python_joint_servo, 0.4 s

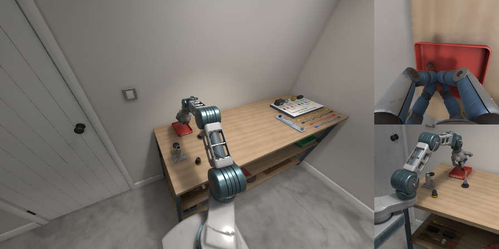R joints 34 -30 48 65 -5 42 -140, 807 -112 939, 44 4 -90, -69 65 -31, 5, tips 0 -11 157, 12 0 157, 0 12 158, -11 0 156. Torso joints 589. Base. Camera 19 133 1573, 73 -27 -62, -35 -94 0
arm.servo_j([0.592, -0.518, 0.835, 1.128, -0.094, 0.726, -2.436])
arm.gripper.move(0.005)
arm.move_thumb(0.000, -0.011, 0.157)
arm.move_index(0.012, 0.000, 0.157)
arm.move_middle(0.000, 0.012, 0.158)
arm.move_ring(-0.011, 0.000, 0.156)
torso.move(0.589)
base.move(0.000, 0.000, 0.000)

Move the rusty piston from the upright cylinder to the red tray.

arm.servo_j([0.531, -0.447, 0.922, 1.040, -0.077, 0.885, -2.457])
arm.gripper.move(0.000)
arm.move_thumb(0.000, -0.006, 0.155)
arm.move_index(0.002, 0.000, 0.153)
arm.move_middle(0.001, 0.001, 0.152)
arm.move_ring(-0.005, 0.000, 0.153)
